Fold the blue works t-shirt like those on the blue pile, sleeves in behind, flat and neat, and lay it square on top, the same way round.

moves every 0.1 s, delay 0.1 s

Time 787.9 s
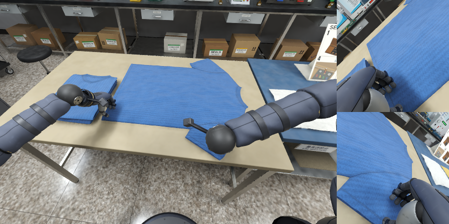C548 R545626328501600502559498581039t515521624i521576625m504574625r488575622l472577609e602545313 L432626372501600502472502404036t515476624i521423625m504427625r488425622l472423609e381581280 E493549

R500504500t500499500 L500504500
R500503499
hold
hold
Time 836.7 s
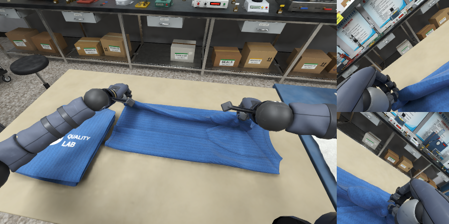C548 R569607344506599516532483593000t518551619i521561626m504553624r487551621l472553609e630545278 L453616380505595530483531406000t518450620i522439627m504446625r488449622l472447610e389586286 E493549

R499500504 L499500505 B496500500
R499500505 L499499505 B494500500
R499499506 L499499506 B493500499
R500499508 L500500509 B491500499
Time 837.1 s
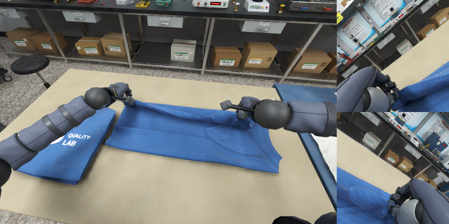C548 R569607346506599516532483593000t518551619i521561626m504553624r487551621l472553609e629545279 L453617382505595530483531406000t518450620i522439627m504446625r488449622l472447610e390586287 E493549

R500500509 L500500511 B490500499
R499500511 L499499511 B489500499
R498500512 L499499512 B488500498
R498500513e495495509 L498500513 B487500499
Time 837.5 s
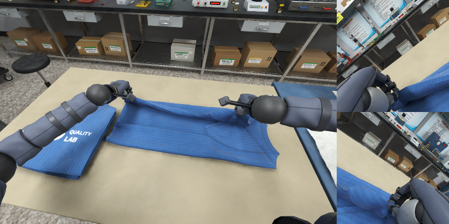C548 R569607350506599516532483593000t518551619i521561626m504553624r487551621l472553609e628544282 L453616387505595530483531406000t518450620i522439627m504446625r488449622l472447610e392585290 E493549

R499500513e495494509 L498500513e504495508 B486500499
R498499515 L498499514 B485500499
R498499516 L497499515 B484500499
R498499516 L498500516 B484500499
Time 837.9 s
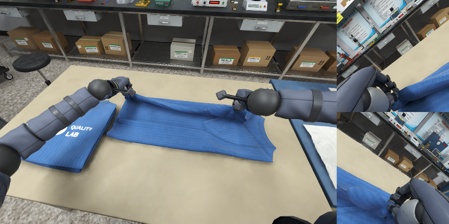C548 R568606356506599516532483593000t518551619i521561626m504553624r487551621l472553609e626542286 L452616393505595530483531406000t518450620i522439627m504446625r488449622l472447610e394583293 E493549

R498500515 L498500516 B484500499
R497500516 L497500516 B484500500
R497500517 L497499516 B484500500
R497499516501500500500 L497499516 B484500500
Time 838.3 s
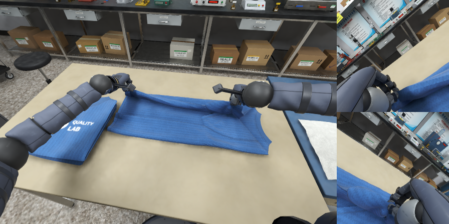C548 R567606363506599516532483593000t518551619i521561626m504553624r487551621l472553609e623541291 L452616400505595530483530406000t518450620i522439627m504446625r488449622l472447610e398582297 E493549

R498499515 L498500515 B484500500
R499500515e494496508 L498500515 B484500500
R499500515 L498499515 B485500500
R498499514 L498500514 B486500500
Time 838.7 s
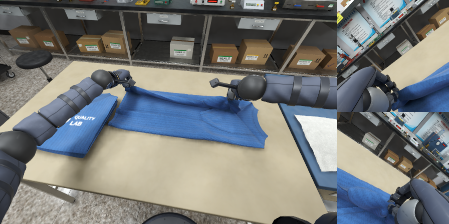C548 R567606370506598516532483593000t518551619i521561626m504553624r487551621l472553609e620540295 L451616407505595530483531406000t518450620i522439627m504446625r488449622l472447610e403580301 E493549

R498500513 L499500513 B487500500
R498500512 L498500512 B488500500
R499500511 L499500510 B489500501
R499500509 L499500509 B490500501
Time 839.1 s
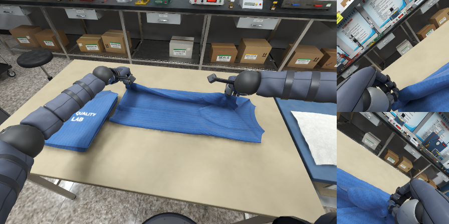C548 R566606376506598517532482593000t518551619i521561626m504553624r487551621l472553609e618540298 L450616413505595530483531406000t518450620i522439627m504446625r488449622l472447610e407578304 E493549

R498500508 L498499508 B492500501
R499499507 L499499507 B493500500
R500500505 L499500506 B495500500
R500500504 L500501504 B496500501
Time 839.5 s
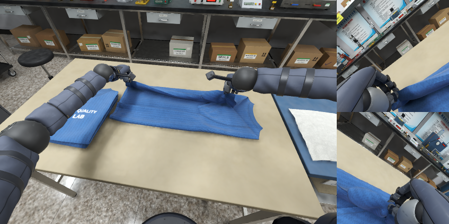C548 R566606380506598517532482593000t518551619i521561626m504553624r487551621l472553609e616540300 L450616417505595530483531406000t518450620i522439627m504446625r488449622l472447610e410577306 E493549

R499500503 L499500502
R498500501
hold
R501500500 L500500500
